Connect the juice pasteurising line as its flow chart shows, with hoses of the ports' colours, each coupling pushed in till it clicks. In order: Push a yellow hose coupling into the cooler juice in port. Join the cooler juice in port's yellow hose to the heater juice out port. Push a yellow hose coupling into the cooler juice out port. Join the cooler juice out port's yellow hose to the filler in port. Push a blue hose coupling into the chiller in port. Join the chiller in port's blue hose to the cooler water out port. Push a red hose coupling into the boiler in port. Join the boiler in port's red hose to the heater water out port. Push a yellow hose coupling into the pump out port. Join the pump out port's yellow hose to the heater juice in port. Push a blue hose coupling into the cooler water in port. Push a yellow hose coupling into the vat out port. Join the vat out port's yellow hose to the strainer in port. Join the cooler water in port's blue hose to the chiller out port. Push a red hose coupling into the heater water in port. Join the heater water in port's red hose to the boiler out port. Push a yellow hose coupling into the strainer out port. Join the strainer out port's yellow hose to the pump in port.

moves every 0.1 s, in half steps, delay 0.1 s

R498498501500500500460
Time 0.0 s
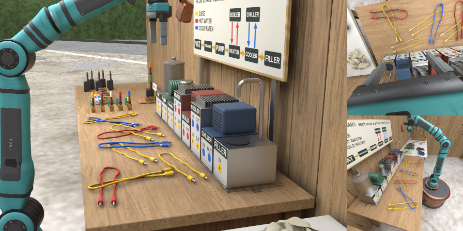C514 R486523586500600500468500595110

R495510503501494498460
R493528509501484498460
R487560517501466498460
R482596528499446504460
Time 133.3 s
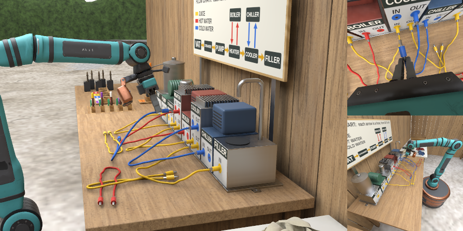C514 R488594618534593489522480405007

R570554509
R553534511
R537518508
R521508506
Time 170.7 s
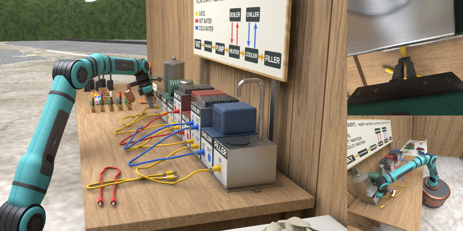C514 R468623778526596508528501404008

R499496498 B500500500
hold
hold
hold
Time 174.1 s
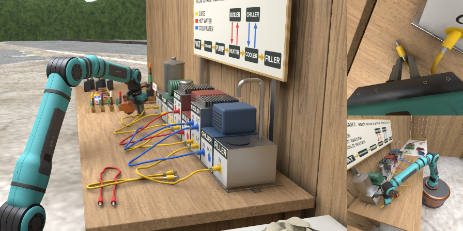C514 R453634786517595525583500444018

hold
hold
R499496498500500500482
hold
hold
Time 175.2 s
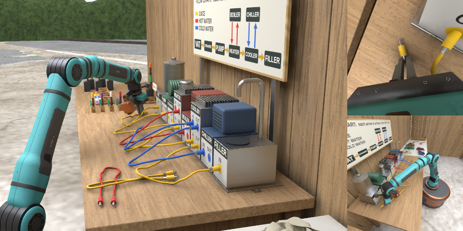C514 R453633786517595525583500444008

R477412464501518498500
R468394437501530498500
R464390413501538498500
R476406383501544498500
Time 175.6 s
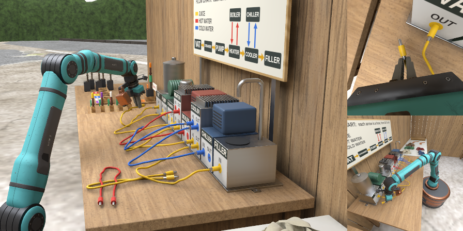C514 R449618778521595523574500433008

R497430362501546498500
R518456345501548498500
R533474337500546500500
R540488333500546500500
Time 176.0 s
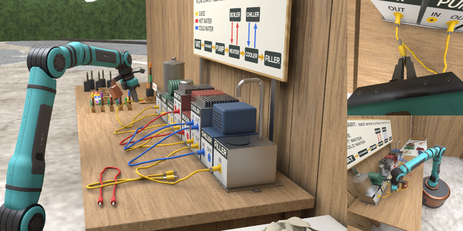C514 R450609755527595517554500416008

R546500334500544500500
R549518339499542498500
R554536351499540498500
R562552376498532499500
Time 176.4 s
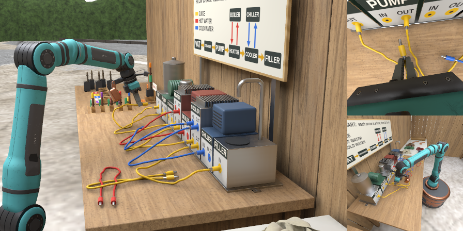C514 R457610732530595512535500406008

R569558409498526499500
R572554450
R572544481
R557530497
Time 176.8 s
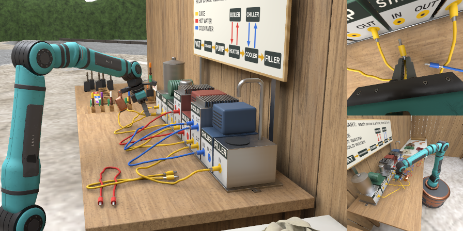C514 R468619718532595507522500402008

R541518503
R522506502
hold
hold
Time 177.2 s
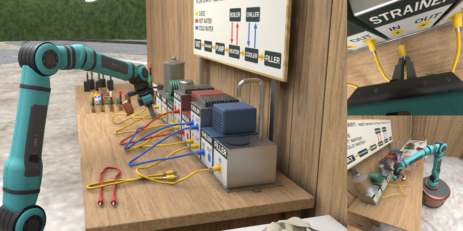C514 R475623718532595506521499402008

hold
hold
R506496500502500501500
R514496502
R520496503501500502500
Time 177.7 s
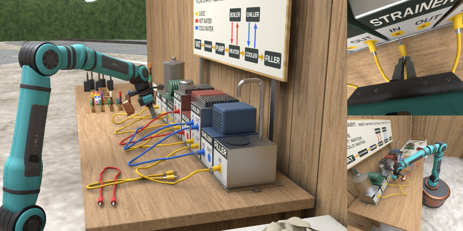C514 R476623719532595507521500402008

R520498503
R518498503
R516496502
hold
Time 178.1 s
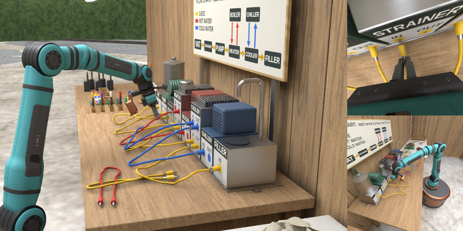C514 R479623720531595507521500402008

R506496500
hold
hold
hold
R510496501
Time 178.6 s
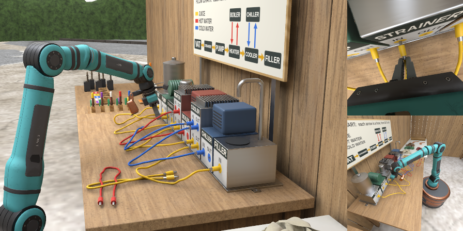C514 R480623720530595507521500402008

R520496503
R526498505501498496500
R528498504
R528498506502500494500
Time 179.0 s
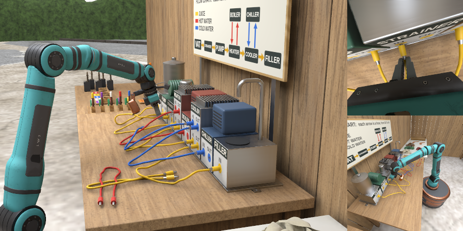C514 R482623720530595506521500402008

R529498506502500492500
R526498505
R524498505
R518498503504500493500
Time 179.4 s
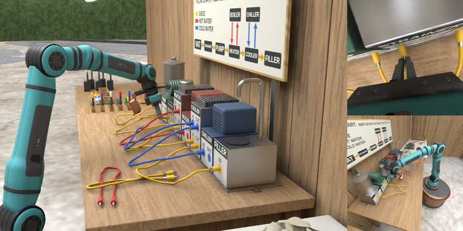C514 R482623721529595506521499402008

R510498501
R502498499504500495500
R497498497
R497498497501500496500
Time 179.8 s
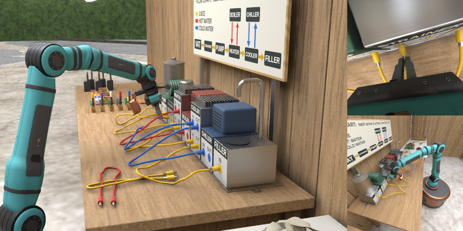C514 R482623721530595507521500402008

hold
hold
R497496497500500500500
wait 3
R497496497500500500517
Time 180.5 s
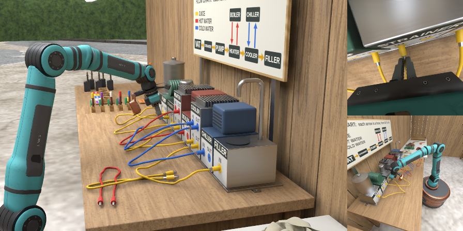C514 R482623721531595507522501402008

hold
hold
hold
hold
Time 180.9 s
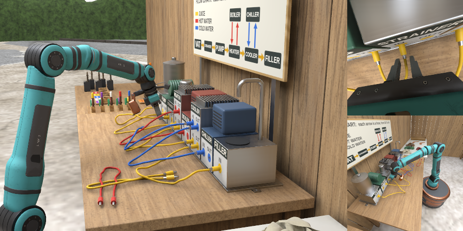C514 R482623721531595507522501402025

R497490497
R493478496
R485460494500504500500
R477446492500510500500
R461442485500532500500
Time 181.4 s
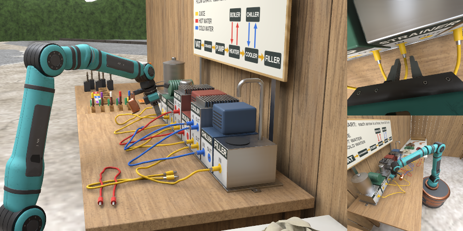C514 R480619720531595507521500402025

R444450476500558500500
R428466469500588500500
R418480465500610500500
R417488462500626500500
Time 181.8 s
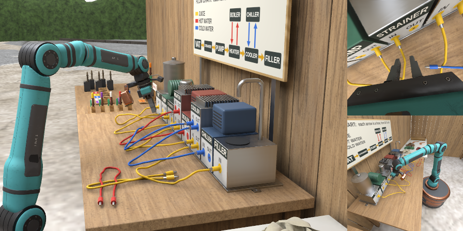C514 R471612717531595496487501401025

R418492460500634500500
R424494460498638499500
R430494462498640499500
R437494464500640500500
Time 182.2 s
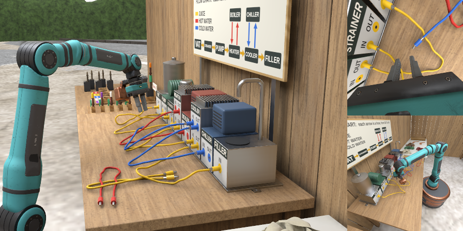C514 R460611712523595478429501429025

R443492465500640500500
R451492466499640502500
R459492468499640502500
R469494471499640502500
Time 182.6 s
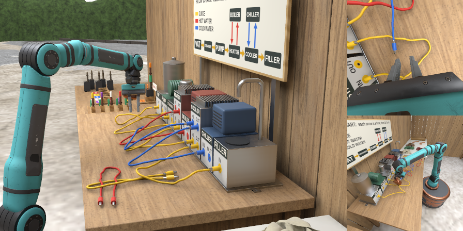C514 R450611705497595469401501511025

R476492473500640500500
R483494472500640500500
R487494472500638500500
R489494472500638500500
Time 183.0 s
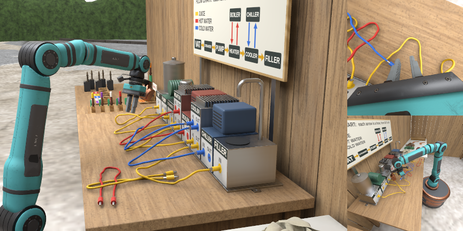C514 R446610701476595481438500578025

R494494471500640500500
R497494472500640500500
R502496471500640500500
R506500471500638500500
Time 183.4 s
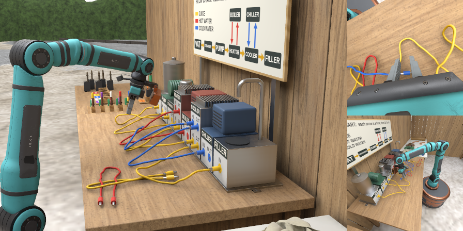C514 R445610697469595503512500599025

R511504468500638500500
R521510469500640500500
R531516465500640500500
R545530465501632498500
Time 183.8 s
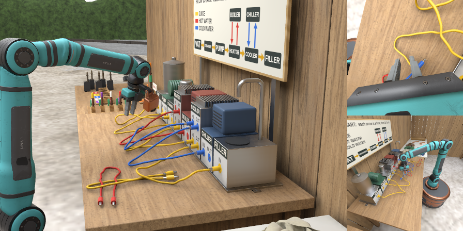C514 R447611692481595524579501561025

R559546467501620498500
R562552472501594498500
R554548478501566498500
R535532487500538500500
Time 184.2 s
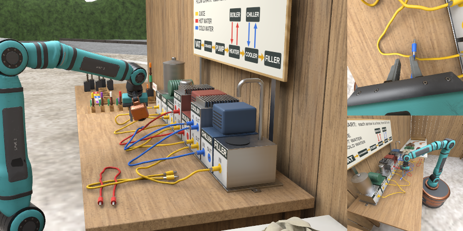C514 R455617688498595531600500507025

R519516493
hold
hold
hold
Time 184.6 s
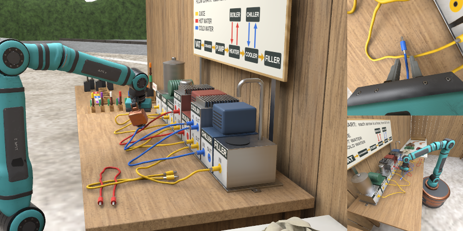C514 R460622686503595530599500490025

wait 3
R501498498
hold
hold
R499498498
hold
hold
R500500515485500500497
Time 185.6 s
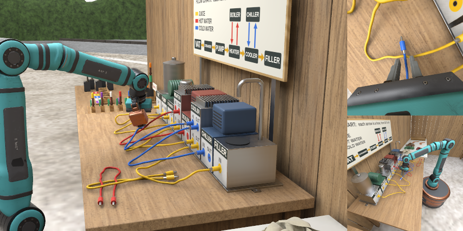C514 R460622686503595530600500490025

R502504530470500502500
R504516538464500502500
R502526536468500502500
R500530523479500500500
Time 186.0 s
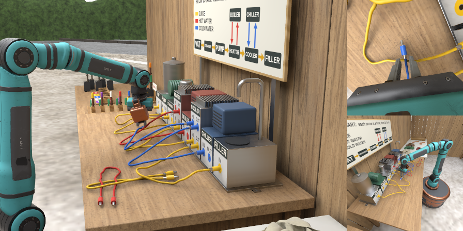C514 R461624691502599514600500490022

R499528512
R499518504496500501500
hold
hold
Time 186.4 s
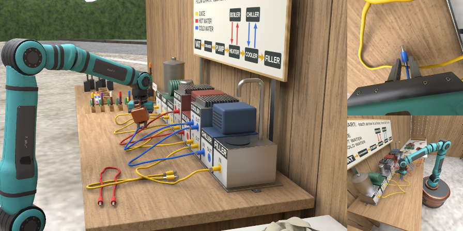C514 R461628693501600509600500490022

hold
hold
R499498498500500500478
hold
hold
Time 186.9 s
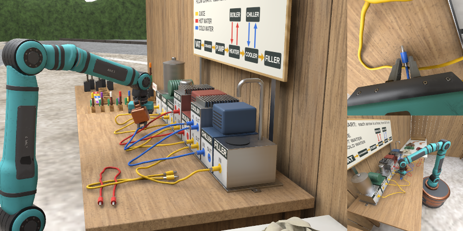C514 R461629693501600509600500490014

hold
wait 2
R499484496
R498468491502502499500
R496440476502508499500
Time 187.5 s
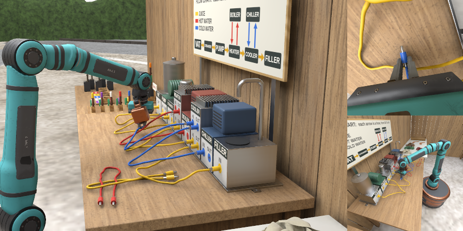C514 R461627693501600509599500490014

R491414456502514499500
R489394428504522499500
R485382404506528500500
R489386385506534500500
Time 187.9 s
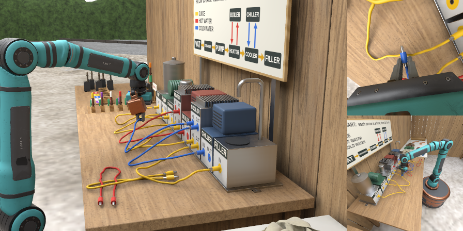C514 R460612683503599512598499479014

R497398370507536498500
R511422358507540498500
R522448346507542496500
R533470339507544496500
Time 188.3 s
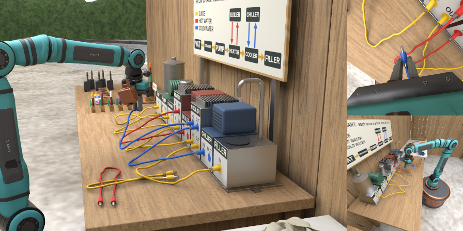C514 R460599665506599515592500462014

R538484334505546495500
R542492333505546495500
R543494331506548493500
R545496332506548493500
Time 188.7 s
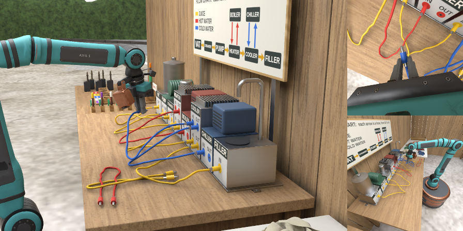C514 R467596635513598517578501437014

R545496330504548493500
R547496330504546493500
R547498332502546492500
R553506338503546490500
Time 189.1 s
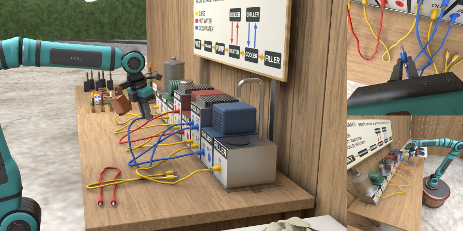C514 R475596608521596517559501419014

R561518347503544490500
R577540364502540492500
R591564382500534494500
R603584400500530494500
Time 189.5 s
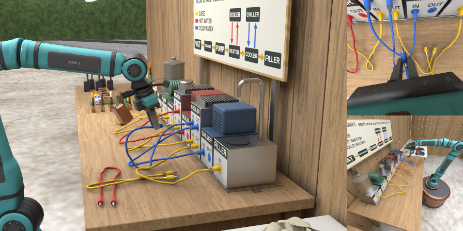C514 R484599587528595514541501409014

R607594414500526494500
R608594435499522496500
R604588454499516496500
R595572479499510498500
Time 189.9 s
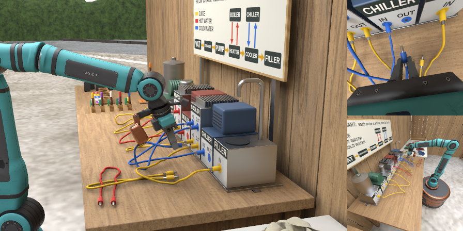C514 R501613574532594510527501404014

R584556498
R562536507
R543520510
R523508506
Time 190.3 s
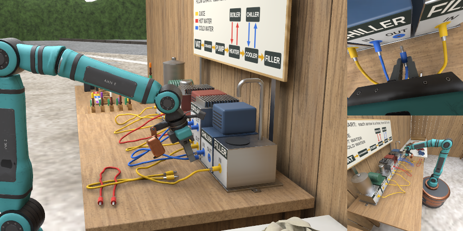C514 R515623573533594508524500403014

hold
hold
hold
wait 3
R496496501
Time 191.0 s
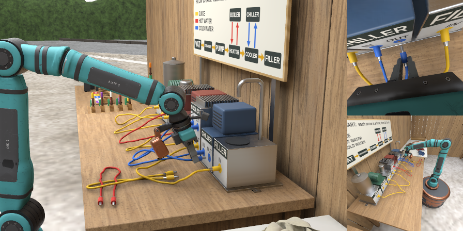C514 R517623573533594508524500403014

R495496503
hold
R498498501
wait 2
R506498502500502500500
